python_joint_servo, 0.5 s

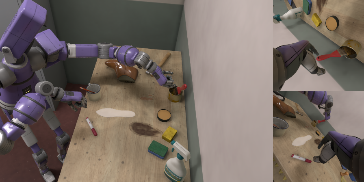R joints 98 21 -71 128 -131 78 -140, 390 110 181, 22 11 -97, 49 85 20, 21, tips 15 22 125, 15 72 126, 6 44 74, -10 40 66. L joints 84 63 -41 74 42 -57 -68, 630 588 221, 40 86 -33, -73 51 45, 39, tips 15 -10 125, 15 -83 126, 7 -43 74, -10 -40 66. Torso joints 457. Camera 1106 -321 1146, -44 54 -72, 75 66 5
right.servo_j([1.715, 0.363, -1.235, 2.240, -2.284, 1.354, -2.439])
right.gripper.move(0.021)
right.move_thumb(0.015, 0.022, 0.125)
right.move_index(0.015, 0.072, 0.126)
right.move_middle(0.006, 0.044, 0.074)
right.move_ring(-0.010, 0.040, 0.066)
left.servo_j([1.465, 1.094, -0.708, 1.293, 0.725, -1.003, -1.185])
left.gripper.move(0.039)
left.move_thumb(0.015, -0.010, 0.125)
left.move_index(0.015, -0.083, 0.126)
left.move_middle(0.007, -0.043, 0.074)
left.move_ring(-0.010, -0.040, 0.066)
torso.move(0.457)

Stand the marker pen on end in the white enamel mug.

right.servo_j([1.690, 0.159, -1.542, 2.130, -2.547, 1.386, -2.511])
right.move_middle(0.006, 0.044, 0.075)
left.servo_j([1.465, 1.095, -0.708, 1.294, 0.724, -1.003, -1.185])
left.move_index(0.015, -0.084, 0.125)
left.move_ring(-0.010, -0.041, 0.066)
